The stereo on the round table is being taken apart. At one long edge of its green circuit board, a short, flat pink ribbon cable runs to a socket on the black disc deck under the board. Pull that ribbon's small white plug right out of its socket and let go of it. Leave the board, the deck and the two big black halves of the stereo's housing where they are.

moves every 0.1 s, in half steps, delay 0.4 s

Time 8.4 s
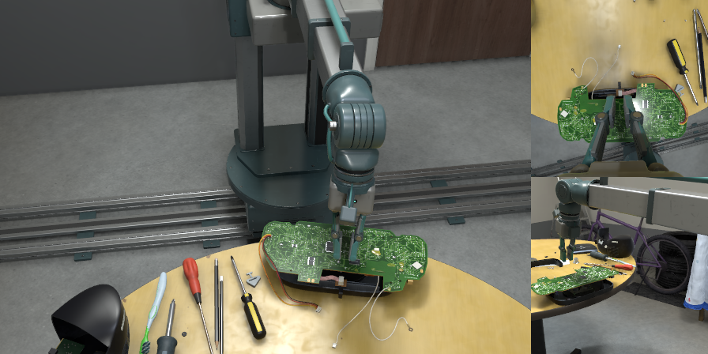C543 R532710424496597477401500516013e533656464

R499518497513500499500
hold
hold
hold
R501506503
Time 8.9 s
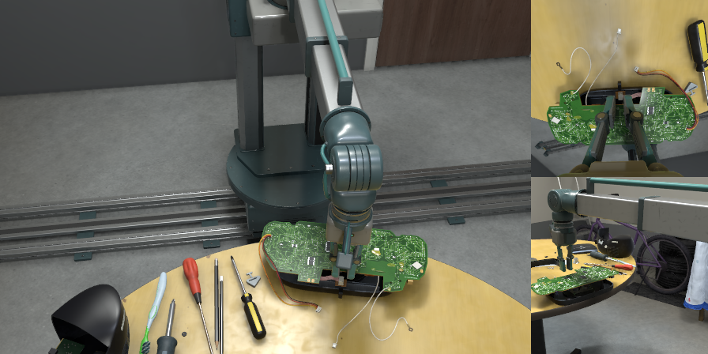C543 R532719422500600499401500516013e531663448

R500514504
R500520504500502500500
R501524503
R500522500
R500520500
R500516500
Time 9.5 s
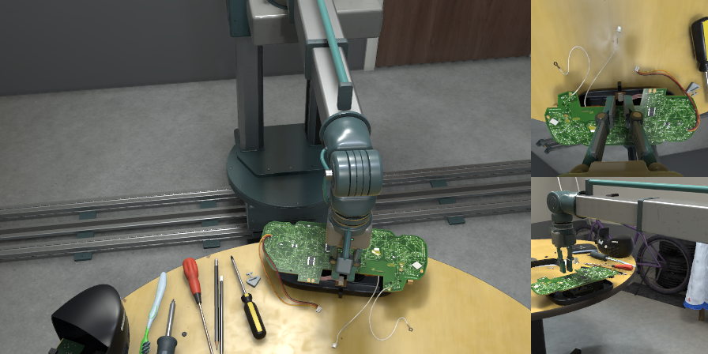C543 R532720422500600500401500516013e531665447

R500514500
hold
hold
R500506500500500500486
hold
